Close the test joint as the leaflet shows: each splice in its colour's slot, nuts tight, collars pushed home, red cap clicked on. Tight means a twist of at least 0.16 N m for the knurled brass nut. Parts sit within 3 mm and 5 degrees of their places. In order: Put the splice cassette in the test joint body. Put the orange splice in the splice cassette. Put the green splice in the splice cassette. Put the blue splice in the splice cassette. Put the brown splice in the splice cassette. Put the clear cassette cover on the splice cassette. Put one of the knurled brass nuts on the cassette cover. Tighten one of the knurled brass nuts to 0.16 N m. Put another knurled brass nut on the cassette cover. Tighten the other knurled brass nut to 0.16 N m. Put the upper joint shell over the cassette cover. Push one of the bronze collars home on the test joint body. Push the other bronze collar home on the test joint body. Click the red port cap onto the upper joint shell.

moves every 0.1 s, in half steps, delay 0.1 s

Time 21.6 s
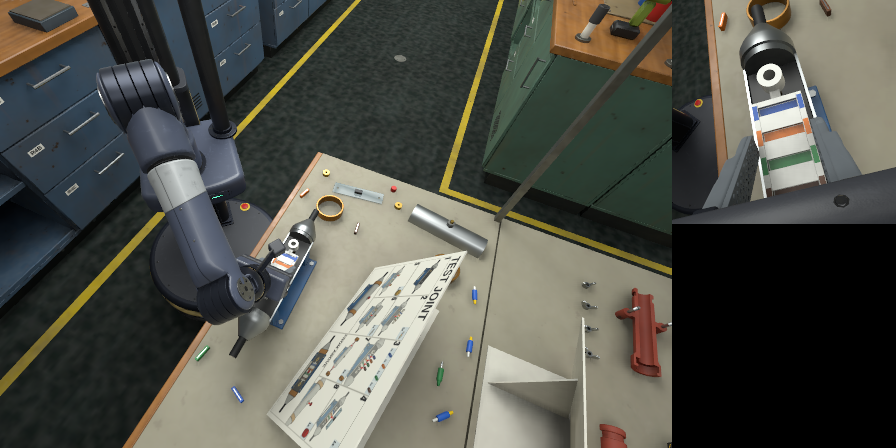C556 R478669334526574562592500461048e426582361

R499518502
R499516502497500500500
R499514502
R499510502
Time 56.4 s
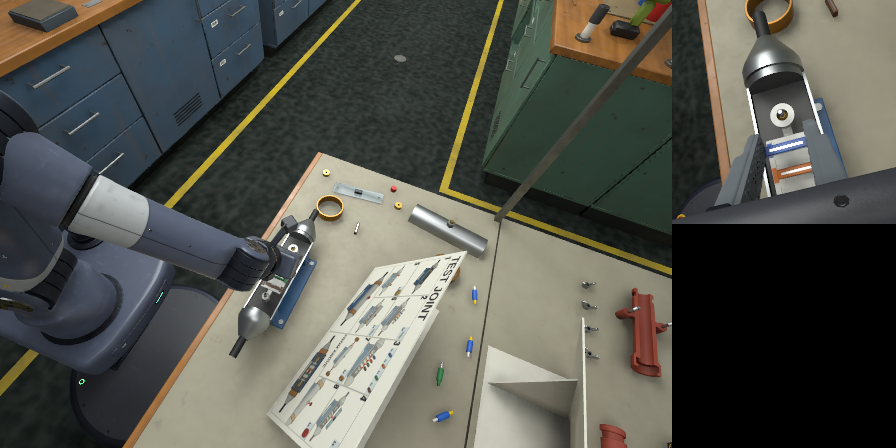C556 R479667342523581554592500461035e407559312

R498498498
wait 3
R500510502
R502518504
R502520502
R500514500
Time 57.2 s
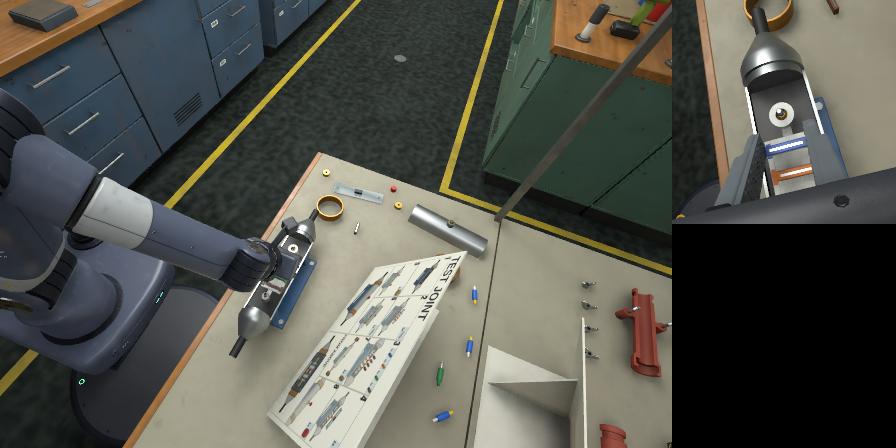C556 R480670343523581554592500461035e410560312

R498512500
R498510500
R498508498
R500504498
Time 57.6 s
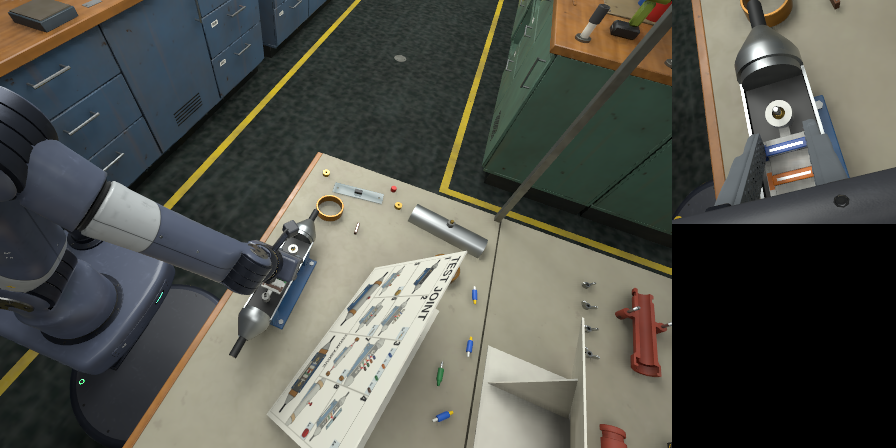C556 R480673343523581554592500461035e411561312

R500502498
hold
hold
R498500498500500500510
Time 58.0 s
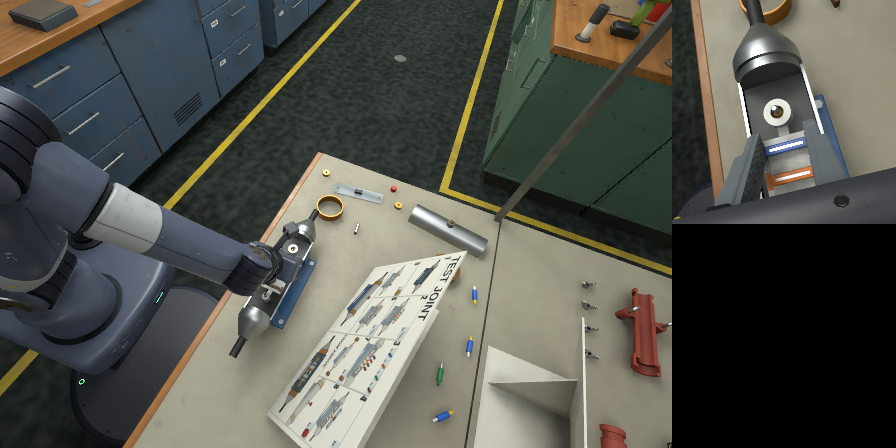C556 R480673343523581554592500461035e412561312

R498500498500500500508
hold
hold
R500500500
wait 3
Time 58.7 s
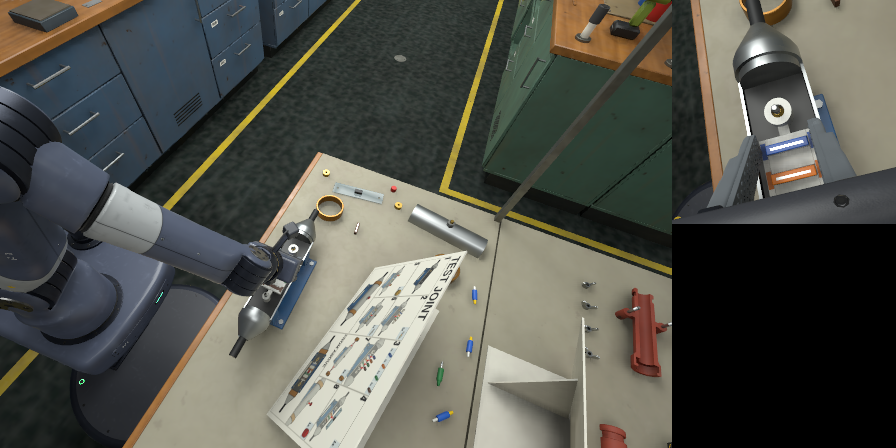C556 R480673343523581554592500461043e412561312

R500476500
R506452504500500498500
R527438519502498492500
R549440534504496486515
R566452548504496486500
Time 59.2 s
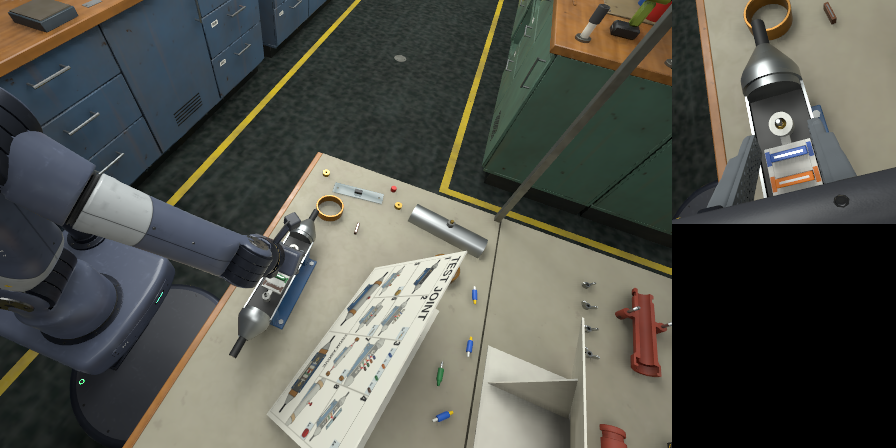C556 R484663346526579555592497461044e407559313

R572470554504494490500
R576488558506494494500
R576502558506496496500
R576518556504496498500
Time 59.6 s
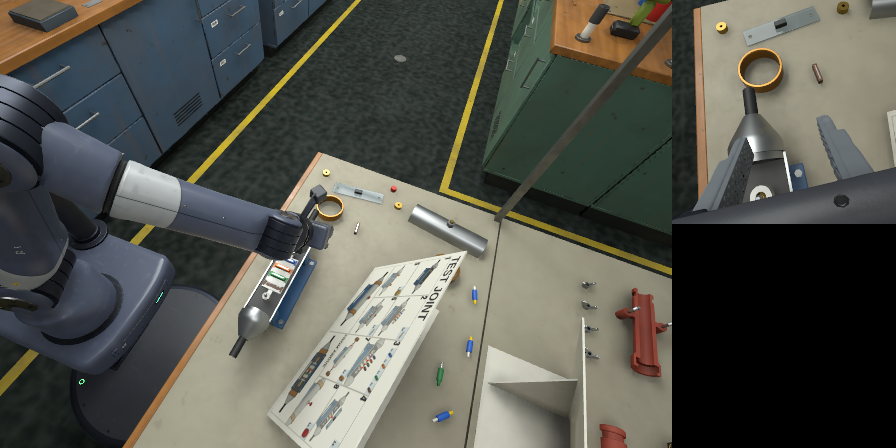C556 R500658358529576559593492465058e417565317

R574530554504496500500
R570544552506498502500
R562554548506498502500
R553562540504500504500
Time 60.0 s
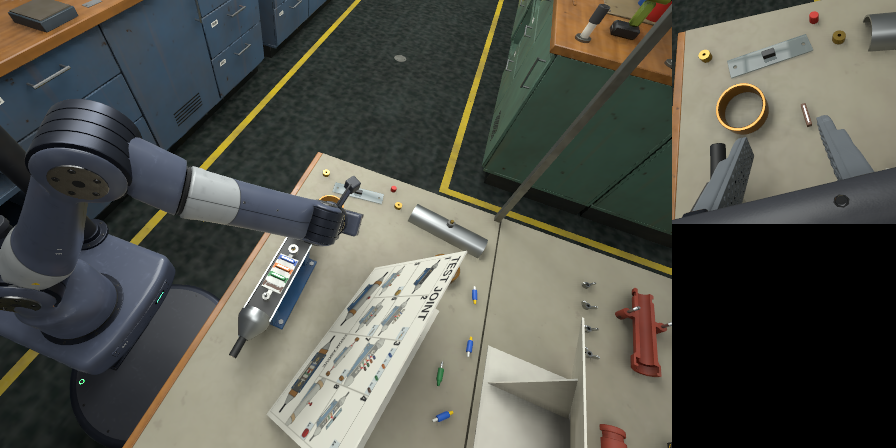C556 R516666370526574562594494467058e433578323

R547568534502502506500
R535562523502502506500
R521548515502502504500
R508526508
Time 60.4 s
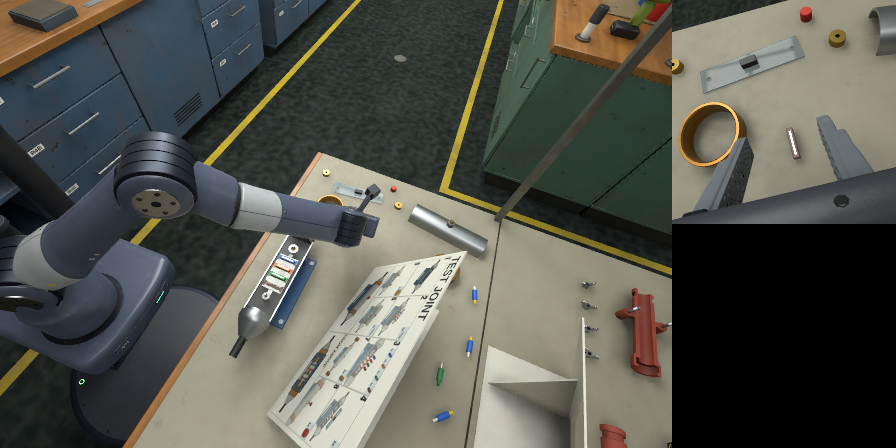C556 R525680377523574563594499467058e443590326

hold
hold
hold
hold
R496522504500496500471
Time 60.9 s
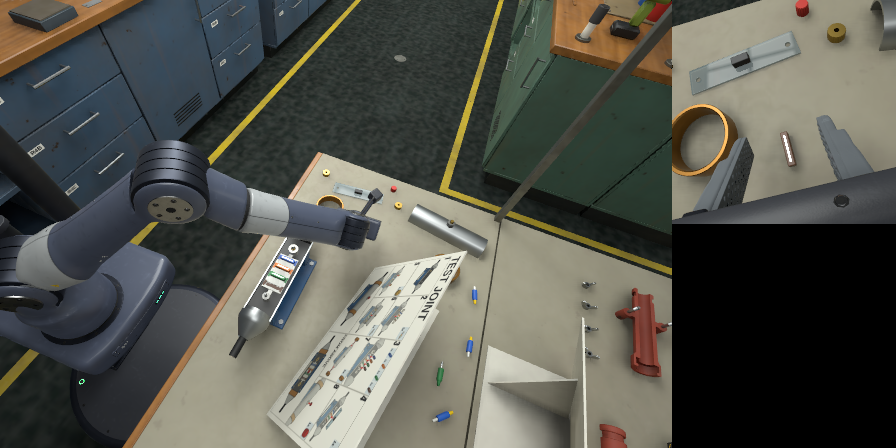C556 R526682378523574563594499466058e443591327

R494544510500494502500
R494546510
R496532502
R498518498
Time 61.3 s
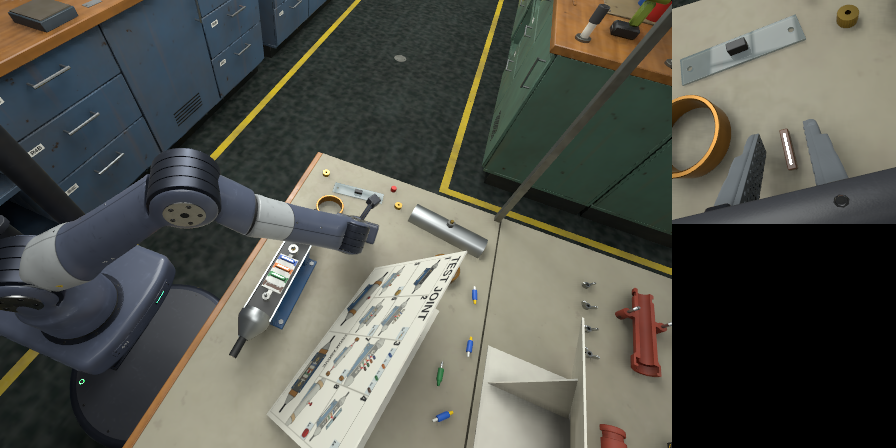C556 R525691379521574563595500469029e447597328

hold
hold
R496498498500500500478
hold
hold
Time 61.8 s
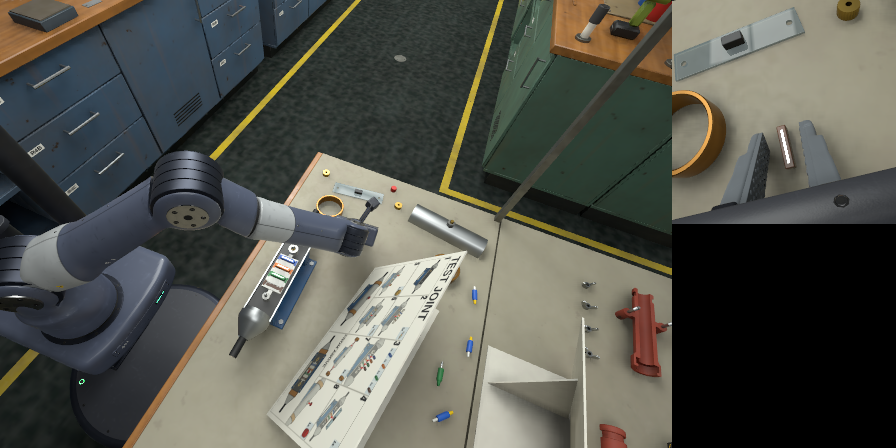C556 R525692379521574563595500469024e447597328

hold
hold
hold
R498496500500500500497
R498490500
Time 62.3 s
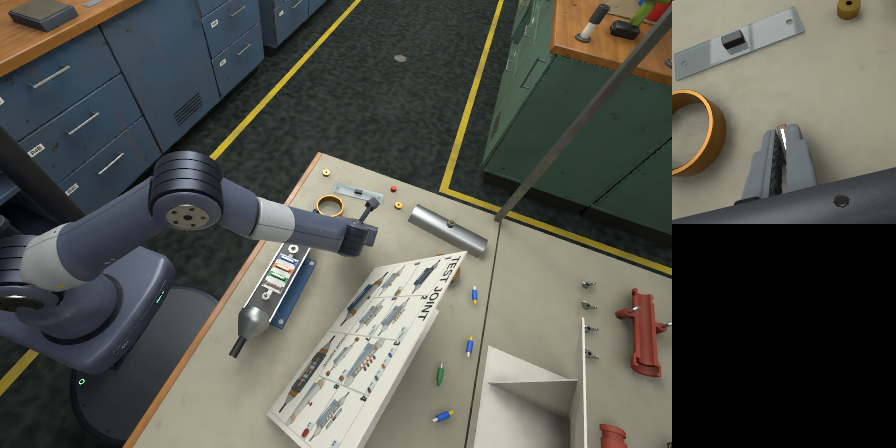C556 R525692379521575563595500469007e447597328

R498480500
R498468498
R498458498
R498460498
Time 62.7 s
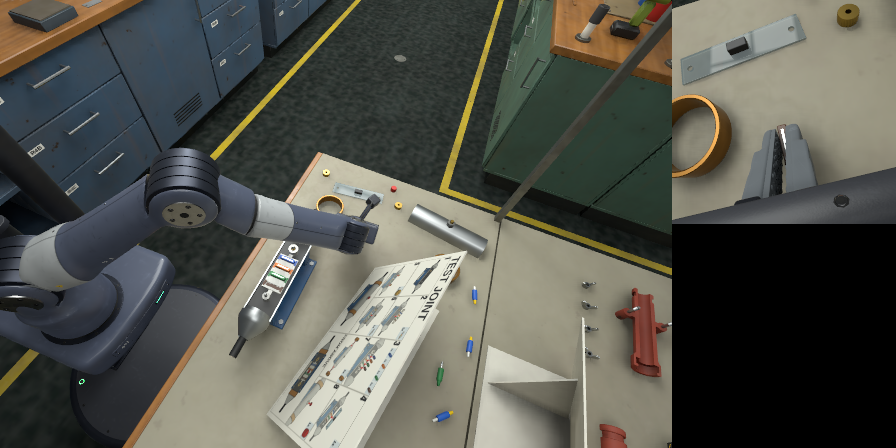C556 R525687379521575563595500469007e445594328

R498468500
R498482500
hold
hold
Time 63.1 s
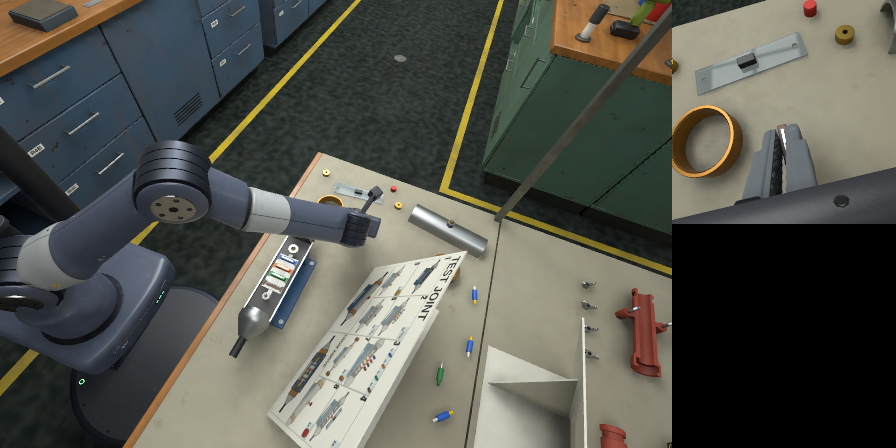C556 R525682379521575563595500469007e444592327

R492486490504508500500
R483474483506520500500
R477466477506528502500
R473464473506532502500
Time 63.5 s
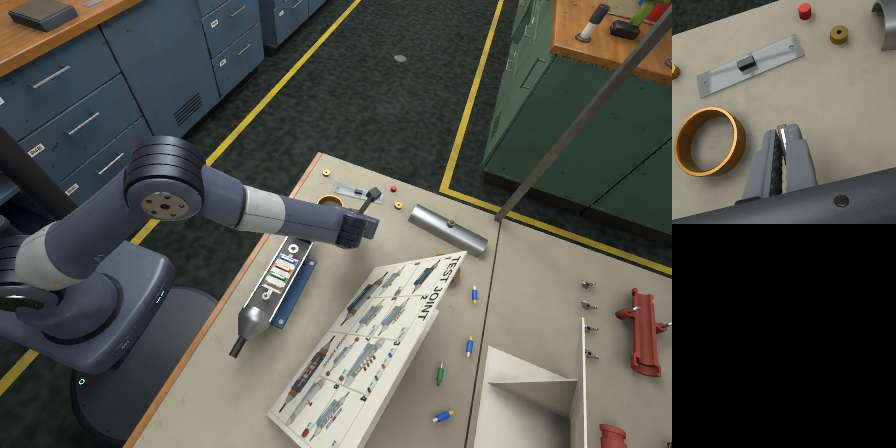C556 R523679377527573563591502460007e439585326

R469464467506536502500
R467464465506536502500
R467466465506536502500
R465470465504536500500
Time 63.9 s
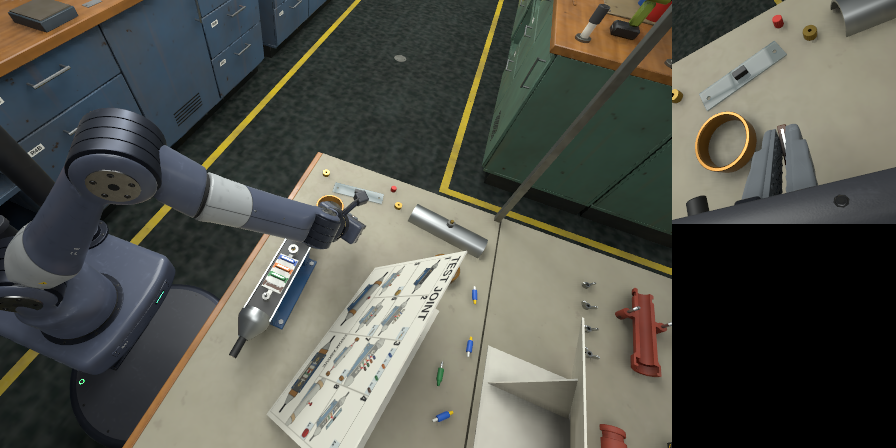C556 R517671370542570557577505437007e428573324

R463472463504536500500
R463472461504534500500
R463476459502536500500
R461478457502536502500
